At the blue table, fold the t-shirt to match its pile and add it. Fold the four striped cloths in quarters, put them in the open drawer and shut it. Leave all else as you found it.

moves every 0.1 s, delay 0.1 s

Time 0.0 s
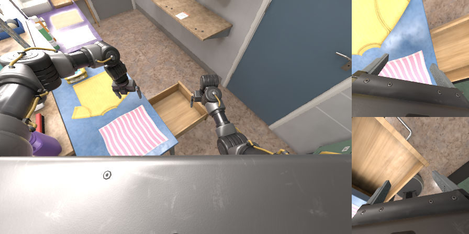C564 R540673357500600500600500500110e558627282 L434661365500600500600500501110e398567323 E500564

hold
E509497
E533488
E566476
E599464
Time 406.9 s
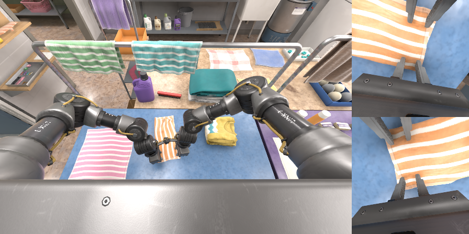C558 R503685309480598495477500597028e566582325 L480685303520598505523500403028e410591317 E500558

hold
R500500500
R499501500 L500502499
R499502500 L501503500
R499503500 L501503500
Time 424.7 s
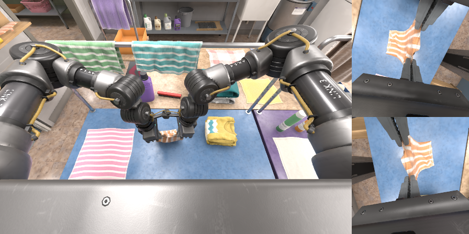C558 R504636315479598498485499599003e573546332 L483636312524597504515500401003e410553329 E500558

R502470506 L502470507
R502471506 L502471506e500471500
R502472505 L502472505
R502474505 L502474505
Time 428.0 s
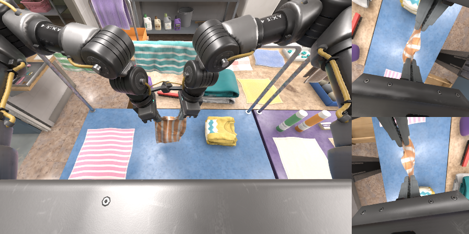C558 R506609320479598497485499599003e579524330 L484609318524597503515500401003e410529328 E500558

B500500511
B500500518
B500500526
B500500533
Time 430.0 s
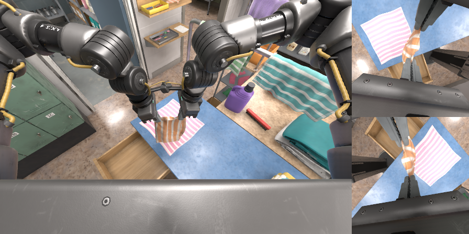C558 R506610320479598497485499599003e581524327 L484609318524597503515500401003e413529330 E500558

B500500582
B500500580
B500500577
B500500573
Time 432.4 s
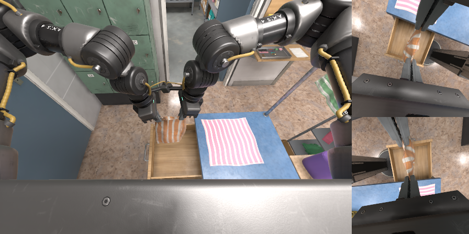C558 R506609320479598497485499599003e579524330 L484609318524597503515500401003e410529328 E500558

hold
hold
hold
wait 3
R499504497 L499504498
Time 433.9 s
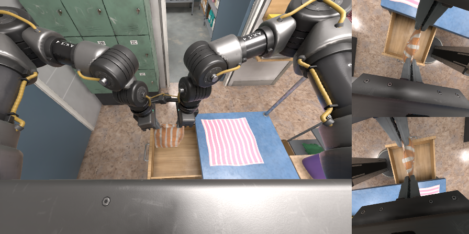C558 R504620316481598498489500599003e573531332 L482620315522598502511500401003e410537329 E500558

R497520497500502499500 L497520498500502501500
R497522497500502499500 L497521498500502501500
R497522498500502499500 L497522499500502502500
R498522498500503499500 L498523499500502502500
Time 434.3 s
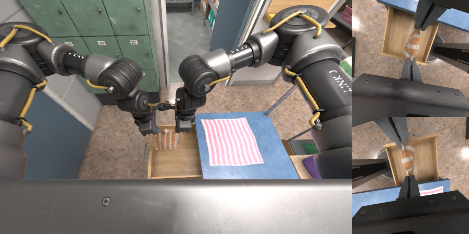C558 R502628315483598498492500600003e569538332 L480628314520598502508500400003e411544329 E500558

R499523499500503499500e491515501 L499523500500502502500
R500525500500502499500 L499524501500502501500
R500525503 L499525502
R500526506 L499527505
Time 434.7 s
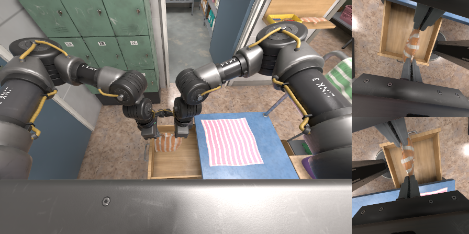C558 R502639315484599499495500600003e566546333 L480639314518598501505500400003e412553329 E500558

R500526509 L499526509e499519497
R500526511 L499526512e499517497
R500525513 L499525513e499515497
R500523514 L500522515
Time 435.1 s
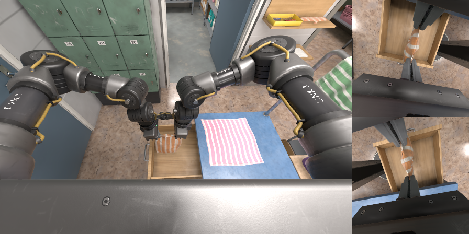C558 R502649319484599499495501600003e566553332 L480649318518598501505500400003e411560328 E500558

R499521516 L499521516
R499520518 L499520518
R499519520 L499519520
R499518521 L499518522
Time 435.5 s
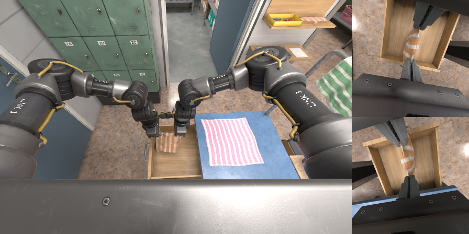C558 R501658326484599499495501600003e566560332 L479658325518598501505500400003e411566327 E500558

R500517522 L499517522
R500517521 L499517521
R499517520e490505499 L499517519
R499516518e489506499 L499516518
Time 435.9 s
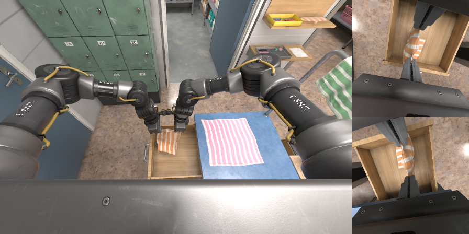C558 R501665334484599499495501600003e565565330 L479665333518598500505500400003e412570326 E500558

R499515518e492509498 L499515518
R499515517 L499515517
R500515516 L499515516
R500514516 L499514516
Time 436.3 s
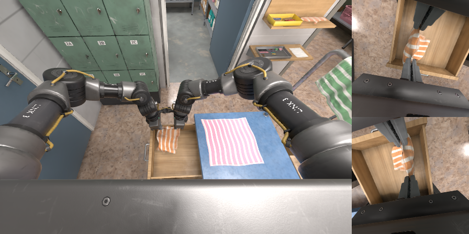C558 R501672342484599499495501600003e561568330 L479672341518598501505500400003e415573326 E500558

R499513515 L499513515
R499512514 L500512514
R500511513 L499512513
R500510512 L499510512
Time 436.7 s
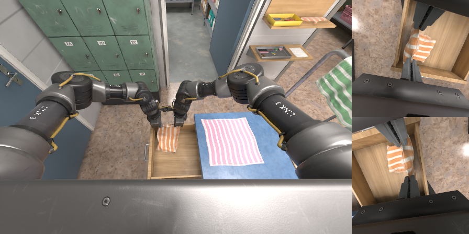C558 R500677348484599499495501600003e558571328 L479677347518598501505500400003e418576326 E500558

R500509512 L500509512
R500509510 L500508510
R500508509 L499508509
R499505505 L499505505
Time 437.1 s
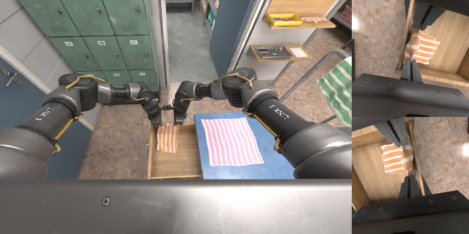C558 R500681352484599499495500600003e554575327 L478681352518598501505500400003e421578325 E500558

L500502502
hold
hold
hold
hold
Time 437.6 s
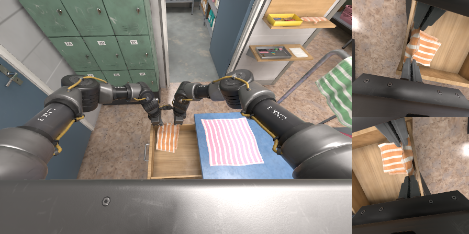C558 R500682353484599499495500600003e552576326 L478682353518598501505500400003e423579325 E500558

hold
R500501498 L500501497
R500502495 L500502495500501501500
R500504492501501500500 L500503493
R500504491 L500504492501501501500
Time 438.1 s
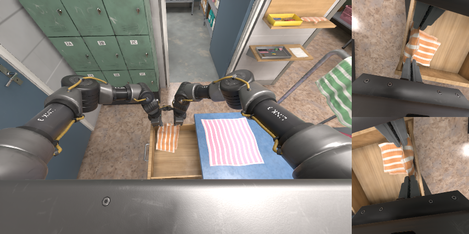C558 R500682352484599499496500600003e553576326 L478683351517599501504500400003e423579325 E500558

R500505490501501500500 L499505490e497501499
R500506488501501500500 L499506489501501500500
R500508487501502500500 L499507489501502500500
R500508487501502501500 L499508488501502501500
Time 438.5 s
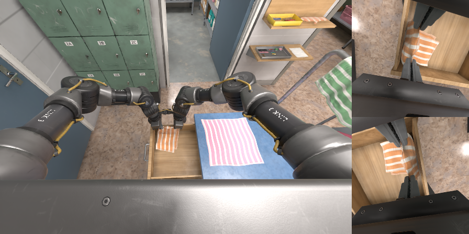C558 R500685348484599501497498600003e555578326 L478685347517599502503501400003e422580325 E500558

R500509486 L499509486501502501500
R500510485501501501500 L499510486501502501500
R499511484502502500500e502507497 L498511486501502501500
R498512484502502500500 L498511486
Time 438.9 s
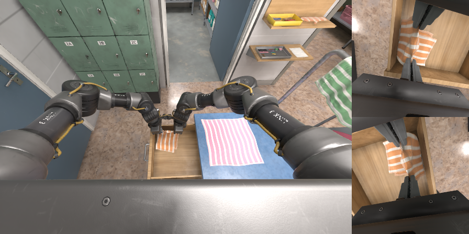C558 R500689342483598503500497600003e557581325 L478689342515599503500503400003e420583323 E500558

R499513485501502500500 L498512486501502500500
R499513484501502500500 L498514486502502500500
R499514485501502500500 L498514487502502500500
R499514485501502500500 L498515486
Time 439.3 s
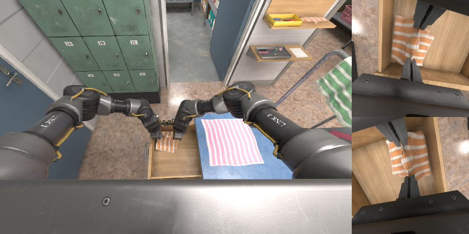C558 R499694336483598506503495600003e558585323 L477694336515599504497505400003e419587321 E500558

R499515486501502500500 L498515487501502500500
R499515487502502500500 L498515488501502501500
R499515489 L499515490501502501500
R499515490501501500500 L499515491e503508496
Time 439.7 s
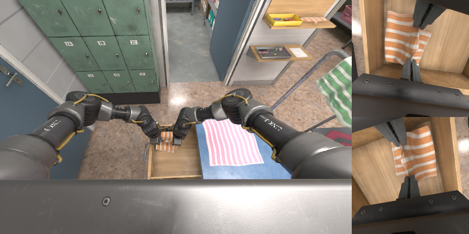C558 R499700330483598508506493600003e557591320 L476700331515599505494506400003e419591319 E500558

R499515492 L499515492501501500500e503507496
R499514492500501500500 L499513494
R499513493 L499513494
R500512494 L499513494
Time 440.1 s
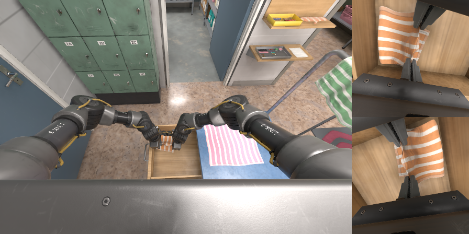C558 R498707327483598508507493600003e556595317 L476706328515599506493507400003e420595317 E500558

R500511496 L499511496500501500500
R500510497 L499509497
R500509497500501500500 L500508497
R500507498e502509494 L500507498
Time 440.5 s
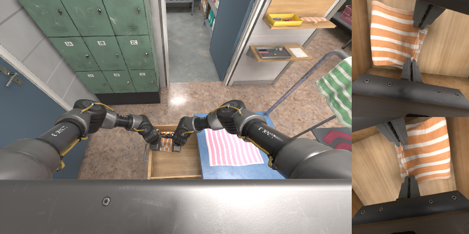C558 R498711325483598508507493600003e555599315 L476711327515599506492507401003e421598315 E500558

hold
R501501499
hold
hold
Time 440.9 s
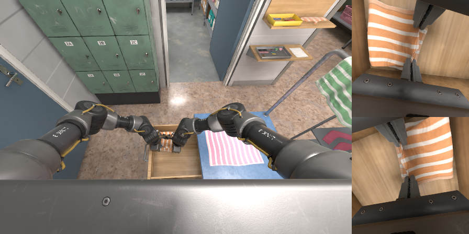C558 R498712325483598508508493599003e555601313 L476712326515599506492507401003e422599314 E500558

hold
R500500499500500500510 L499500499500500500510
R500500499500500500511 L500500499500500500511
R500500498 L500501499
R499500499500500500508 L501500499500500500508
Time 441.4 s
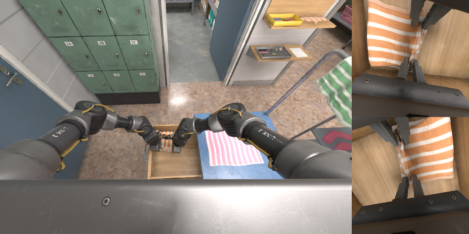C558 R498712325483598508508493599014e555601313 L476712326515599506492507401014e421599314 E500558

R499500499 L500500498
R499500499500500500508 L500500499500500500508
R500500498 L500501499
R500500498500500500508 L500500499500500500508
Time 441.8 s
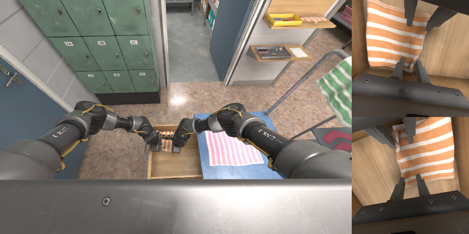C558 R498713324483598508508493599030e555601313 L476712326515599506492507401030e421599314 E500558

L500500498
R500500499500500500504 L500500499500500500504
hold
R500500499 L500500499
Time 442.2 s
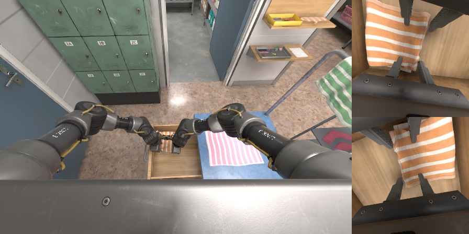C558 R498713324483598508508493599042e555602313 L475713325515599506492507401042e421599314 E500558

hold
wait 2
R500499500
R500495499 L500496499
R500491499 L500492499
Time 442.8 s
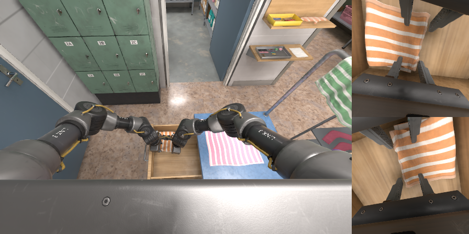C558 R498713323483598508508493599042e555602313 L476713325515599506492507401042e421599314 E500558

R500488498 L500487498
R500485497 L500484498
R500481497 L500481498
R501479498 L501480497
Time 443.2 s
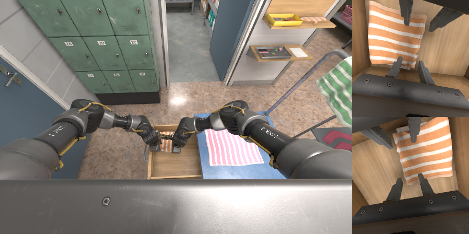C558 R498708323483598508508493599042e558599315 L475708324515599506492507401042e419597315 E500558

R501477497 L500477497e494485508
R501475497499499500500 L500475497499499500500e494482509
R505474497 L499473497
R508472496498499500500e512481511 L498472496498499500500
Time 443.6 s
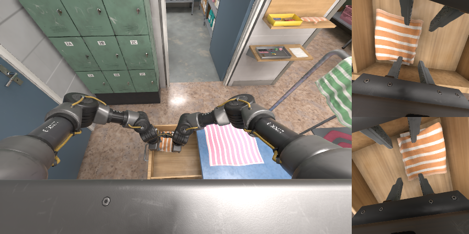C558 R498698321483598508507493599042e561594319 L475699323515599506493507400042e416591318 E500558

R510471496e514479512 L497471496
R513470497499499500500 L496471496498499500500
R515471497499498500500 L495471496
R516470497498498500500 L495470497499499500500
